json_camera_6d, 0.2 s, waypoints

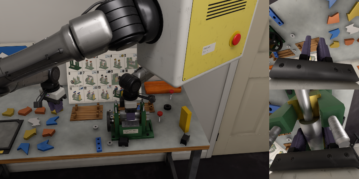R -20 116 1090, 0 82 57, 8 57 -82, 44. L -342 79 1009, 1 82 57, -90 -24 36, 18. Base. Camera 830, -1 -82 -57
{"right": {"position": [-0.020, 0.116, 1.090], "rotation": [0.997, -0.041, 0.065, 0.077, 0.565, -0.821], "gripper": 0.044}, "left": {"position": [-0.342, 0.079, 1.009], "rotation": [-0.427, 0.524, -0.737, -0.904, -0.236, 0.356], "gripper": 0.018}, "base": [0.000, 0.000, 0.000]}

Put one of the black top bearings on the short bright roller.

{"right": {"position": [-0.020, 0.106, 1.083], "rotation": [0.997, -0.041, 0.065, 0.077, 0.565, -0.821], "gripper": 0.044}, "left": {"position": [-0.342, 0.079, 1.009], "rotation": [-0.427, 0.524, -0.737, -0.904, -0.237, 0.356], "gripper": 0.018}, "base": [0.000, 0.000, 0.000]}
